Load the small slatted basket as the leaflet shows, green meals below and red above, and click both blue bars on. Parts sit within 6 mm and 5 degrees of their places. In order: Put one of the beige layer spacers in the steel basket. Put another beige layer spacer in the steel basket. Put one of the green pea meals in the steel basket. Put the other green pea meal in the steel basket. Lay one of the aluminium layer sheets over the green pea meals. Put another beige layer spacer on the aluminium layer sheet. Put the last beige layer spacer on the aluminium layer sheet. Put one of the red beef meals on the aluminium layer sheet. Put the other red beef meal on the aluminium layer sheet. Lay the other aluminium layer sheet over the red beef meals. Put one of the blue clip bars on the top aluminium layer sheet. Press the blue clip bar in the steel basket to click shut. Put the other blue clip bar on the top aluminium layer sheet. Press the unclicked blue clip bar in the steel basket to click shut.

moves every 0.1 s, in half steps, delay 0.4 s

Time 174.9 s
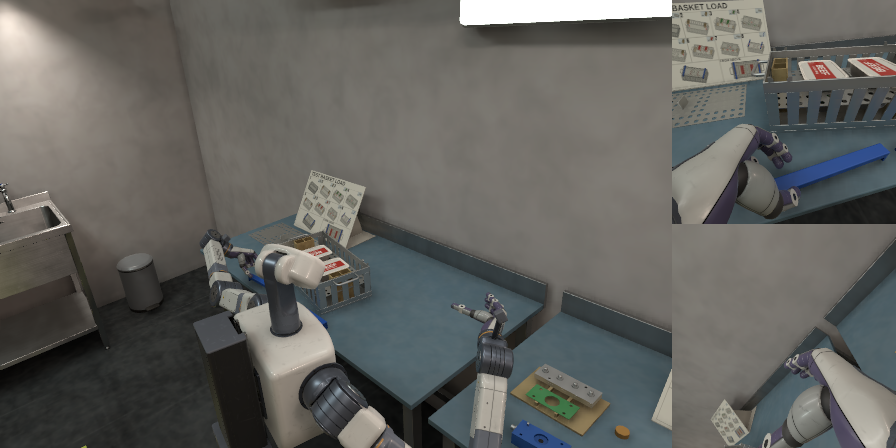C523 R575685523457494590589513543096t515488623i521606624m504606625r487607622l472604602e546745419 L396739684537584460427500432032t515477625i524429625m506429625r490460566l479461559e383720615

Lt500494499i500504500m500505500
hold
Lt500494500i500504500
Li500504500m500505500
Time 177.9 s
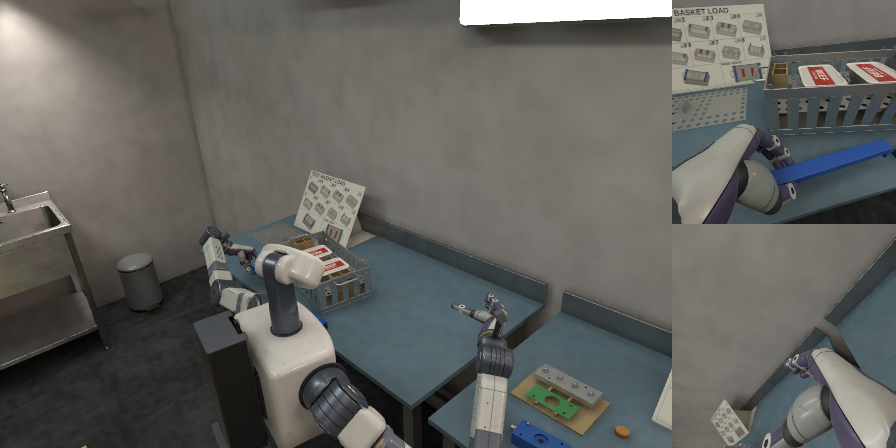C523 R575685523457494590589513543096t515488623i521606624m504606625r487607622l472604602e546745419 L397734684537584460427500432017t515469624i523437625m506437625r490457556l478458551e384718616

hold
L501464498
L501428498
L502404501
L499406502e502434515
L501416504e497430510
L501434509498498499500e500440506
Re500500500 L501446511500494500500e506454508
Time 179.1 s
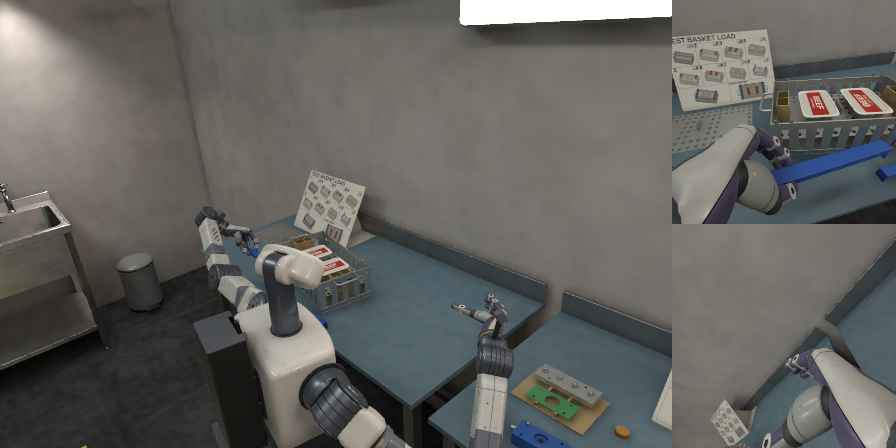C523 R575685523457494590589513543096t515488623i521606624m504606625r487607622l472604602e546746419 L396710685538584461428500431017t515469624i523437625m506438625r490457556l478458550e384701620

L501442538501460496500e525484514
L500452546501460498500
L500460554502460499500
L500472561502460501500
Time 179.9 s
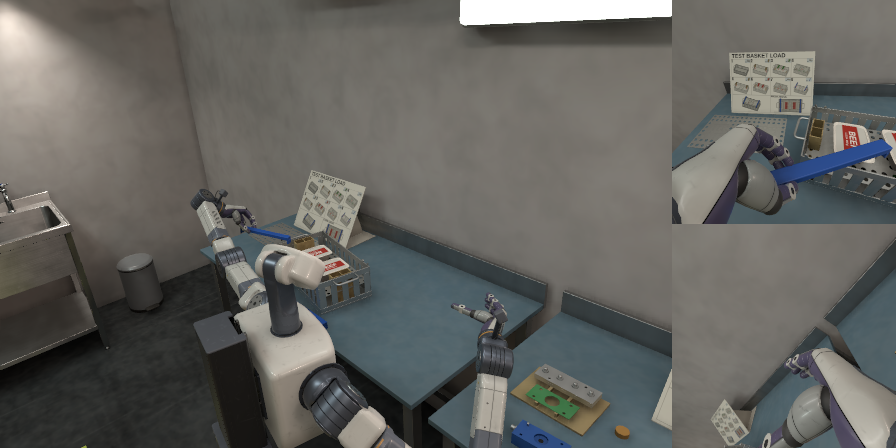C523 R575685523457494590589513543096t515488623i521606624m504606625r487607622l472604602e546745419 L397692697550583477455502411017t515469624i523437625m506438625r490457556l478458550e392691624

L498516566502458499500
L501522565502458499500
L502528563504458499500
L502532561504458501500
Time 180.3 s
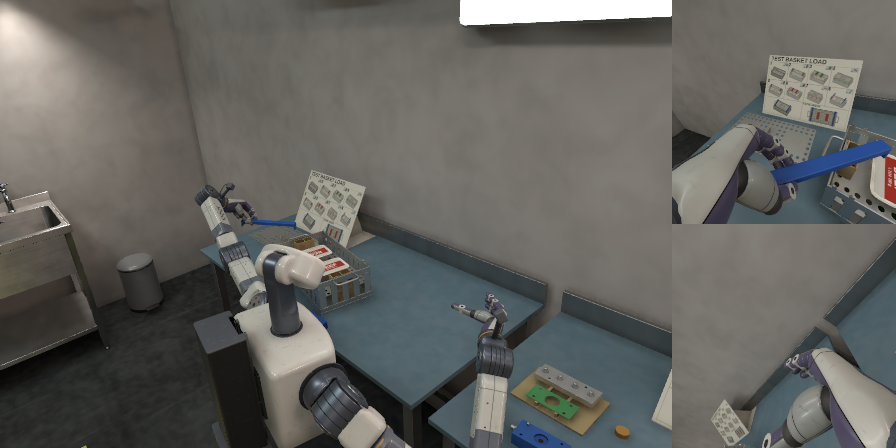C523 R576685523457494590589513543096t515488623i521606624m504606625r487607622l472604602e546745419 L398690712555583494485503401017t515469624i523437625m506438625r490457556l478458550e395688625

L499540558502458501500e492520498
L501542557502458499500e498518499
L503546553504458499500e498516499
L503548551504460499500e498510501
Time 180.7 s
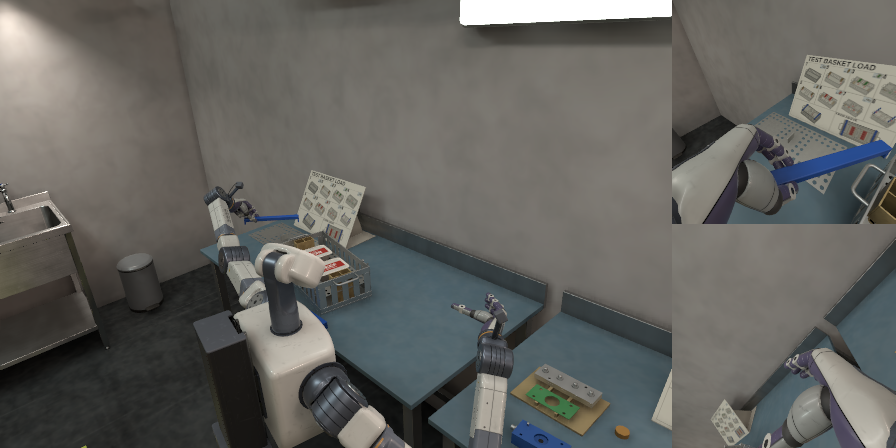C523 R575685523457494590589513543096t515488623i521606624m504606625r487607622l472604602e546745419 L398693724555583509510504401017t515469624i523437625m506438625r490457556l478458550e393691625

L502550547504460499500e505506504
L501552544502458501500
L504556541502458501500
L505558537504458501500
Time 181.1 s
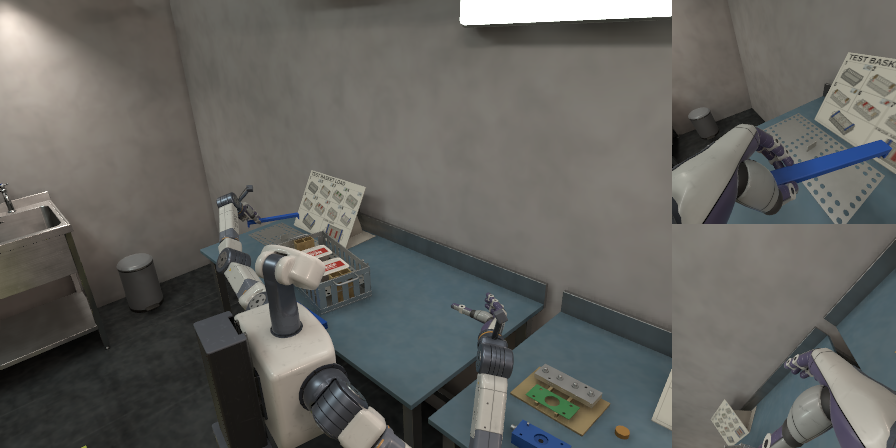C523 R575685523457494590589513543096t515488623i521606624m504606625r487607622l472604602e546746419 L398703737549583527540506409017t515469624i523437625m506438625r490457556l478458550e393694625

L504564528504458501500e522494509
L502564520502460501500e522494511
L503558509502466501500t500482495e521496506
Re502500501 L501548502502472501500e515490505
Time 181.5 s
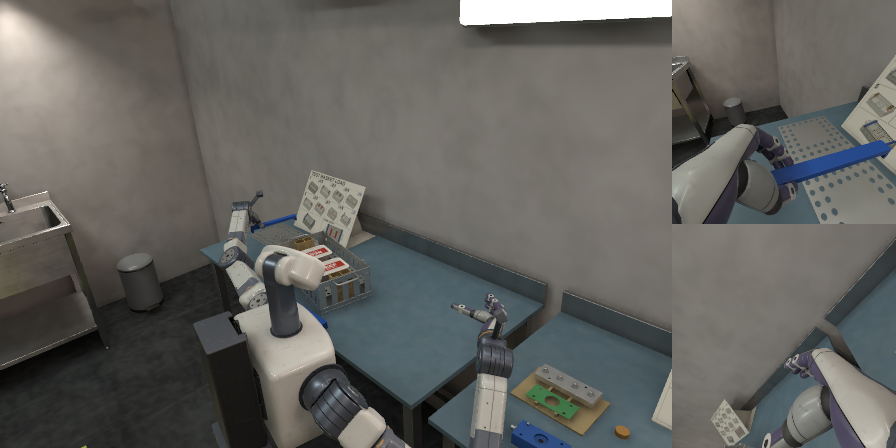C523 R575685523457494590589513543096t515488623i521606624m504606625r487607622l472604602e546746419 L398712745541582539561507421017t515469624i523437625m506438625r490457556l478458550e396694626

L500526500500484500500
L498510499500490500500
hold
hold
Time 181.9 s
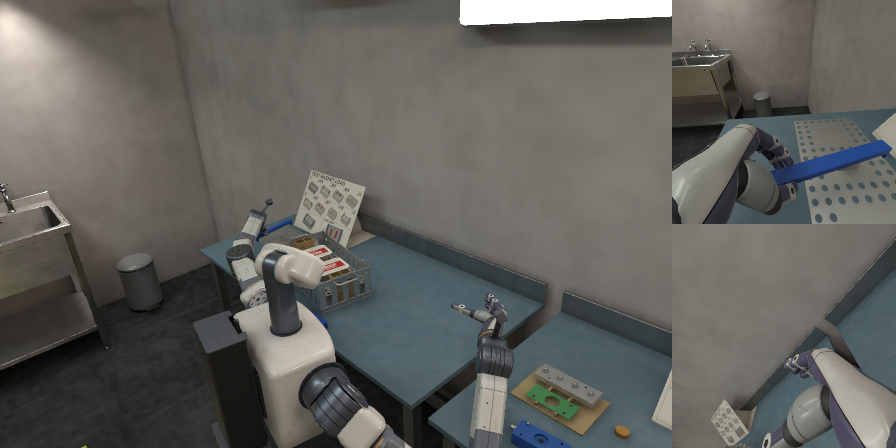C523 R575685523457494590589513543096t515488623i521606624m504606625r487607622l472604602e546745419 L399726750527582551581510442017t515469624i523437625m506438625r490457556l478458550e401693628

L500504500
L501518502501500498500
L503532505501498496500
L501538504
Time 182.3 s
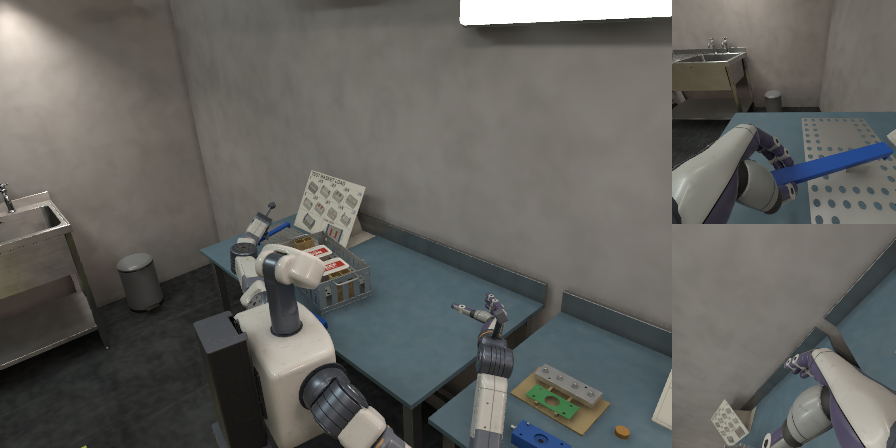C523 R575685523457494590589513543096t515488623i521606624m504606625r487607622l472604602e546745419 L399728750524582553584510447017t514470625i523438625m506438625r490457556l478458550e402692628

L501532502
L502528501t502481494m500509497
L498524499
L492516493
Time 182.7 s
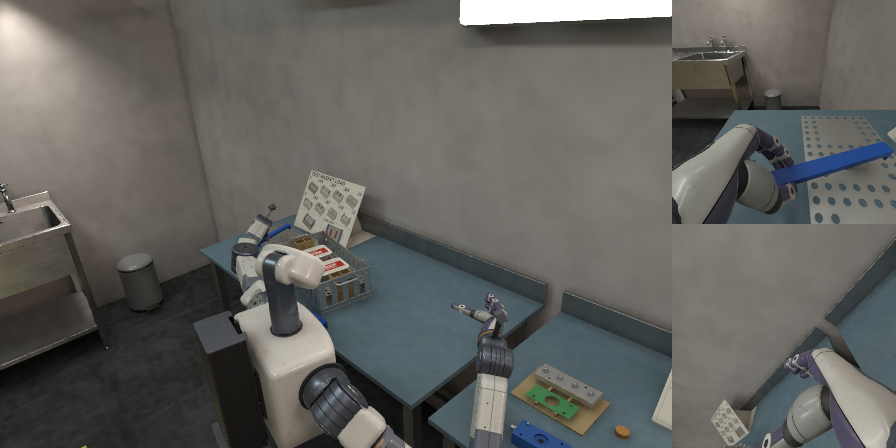C523 R575685523457494590589513543096t515488623i521606624m504606625r487607622l472604602e546745419 L399731751525581553584509447017t514470625i523438625m506438625r490457556l478458550e403692629

L488506486
L486500479
L486498479
L480500477500504500500e451548475
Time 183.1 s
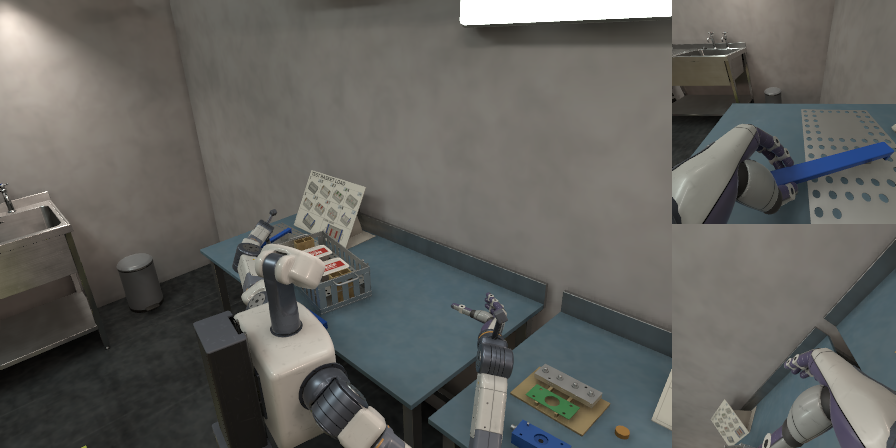C523 R575685523457494590589513543096t515488623i521606624m504606625r487607622l472604602e546745419 L399737751525581553585508447017t514469625i523438625m506438625r490457556l478458550e405693630

L476500476500506500500e454564473
L472502475500508500500
L474498477502506499500
L480500483
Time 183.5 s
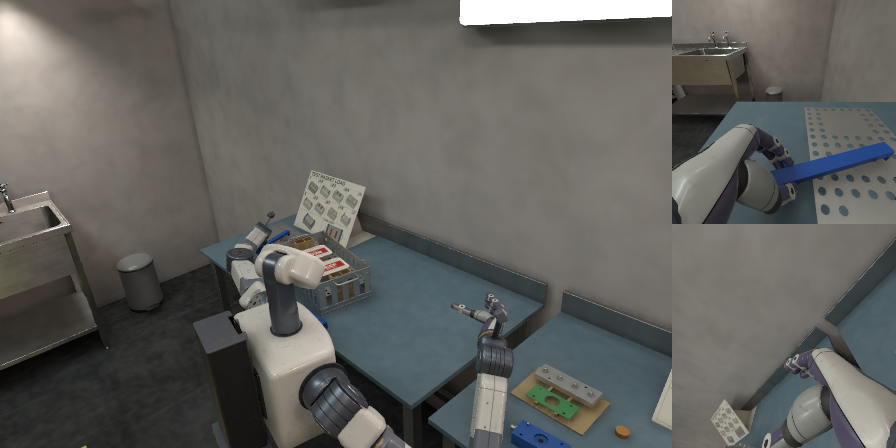C523 R575685523457494590589513543096t515488623i521606624m504606625r487607622l472604602e546745419 L397738748525581553585508448017t514469625i523438625m506437625r490457556l478458550e397696626

hold
hold
hold
L487498496500506500500t503481494
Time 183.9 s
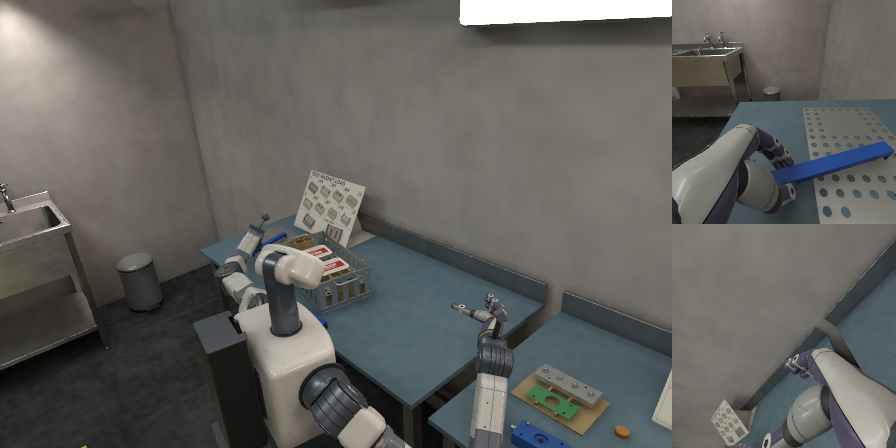C523 R575685523457494590589513543096t515488623i521606624m504606625r487607622l472604602e546745419 L391738743527581552582508444017t514470625i523438625m506438625r490457556l478458550e388710620

L471498491500510500500
L456500486500514500500
L451500483500514500500
L446500479500514500500
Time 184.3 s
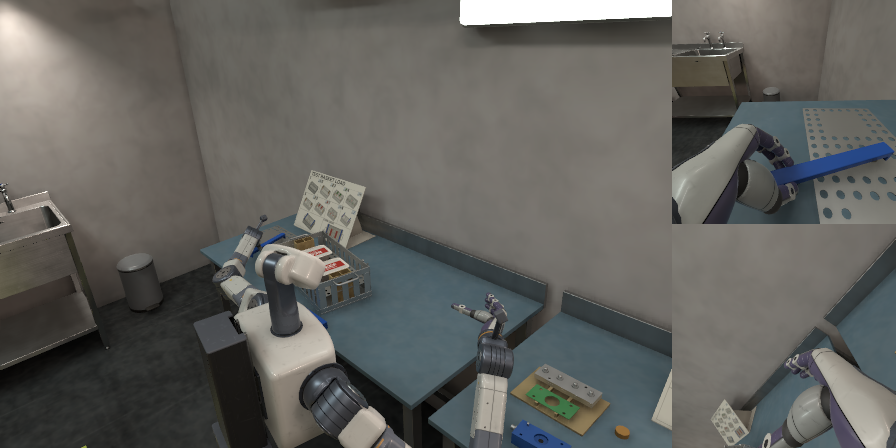C523 R575685523457494590589513543096t515488623i521606624m504606625r487607622l472604602e546745419 L390738742528581552582509443017t515470625i523438625m506438625r490457556l478458550e387710620

L443500474501512498500
L437498466501512498500
L433500460500510500500e470522470
L431498458502508501500e468520467
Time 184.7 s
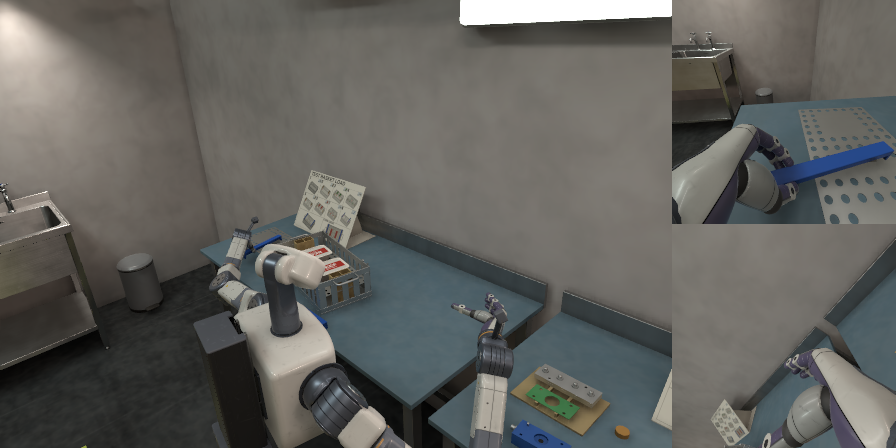C523 R575685523457494590589513543096t515488623i521606624m504606625r487607622l472604602e546745419 L381738739533581548576508435017t515470625i523438625m506438625r490457556l478458550e384715617

L432500456500506500500e470518468
L435500453501504498500
L437500452498504499500
L439498452
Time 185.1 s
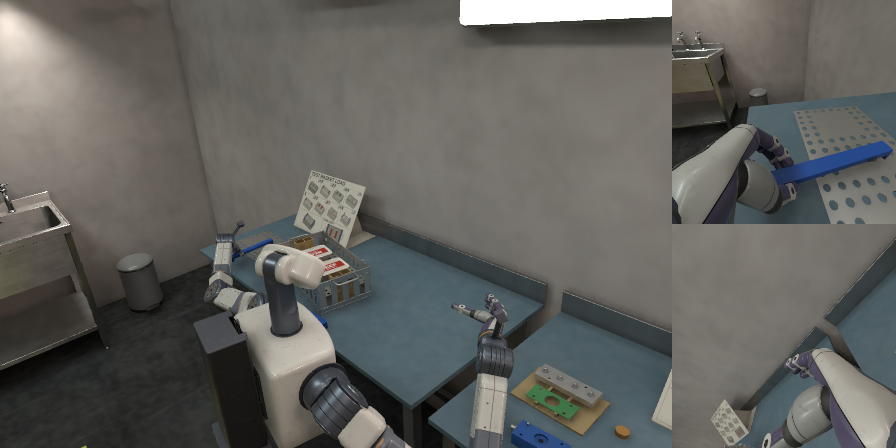C523 R575685523457494590589513543096t515488623i521606624m504606625r487607622l472604602e546745419 L370738732536581546571508430017t515470625i523438625m506438625r490457556l478458550e380719613

L440498450499502498500
L439500448
L439500448
L440500450498502499500
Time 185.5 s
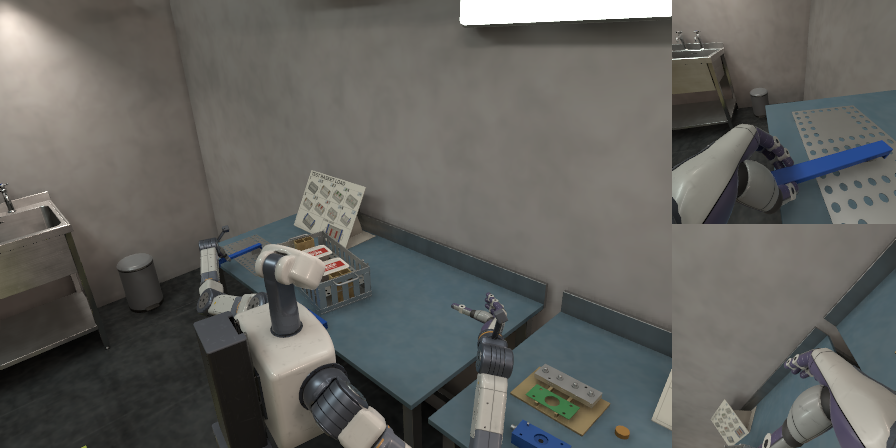C523 R575685523457494590589513543096t515488623i521606624m504606625r487607622l472604602e546745419 L356738722538581544569507428017t515470625i523438625m506438625r490457556l478458550e373723605

L443500453e477498472
L452500460499500498500
L462500467
L479500481
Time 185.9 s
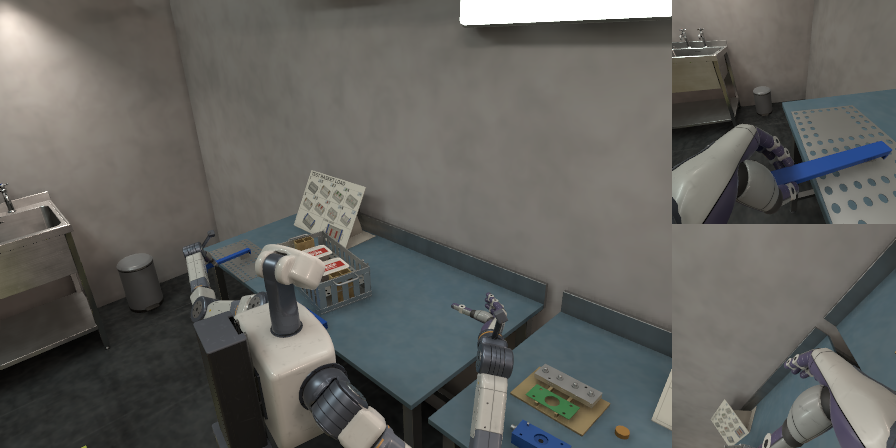C523 R575685523457494590589513543096t515488623i521606624m504606625r487607622l472604602e546745419 L343738712539581544568506427017t515470625i523438625m506438625r490457556l478458550e369726599

L492500493
hold
hold
L500498500
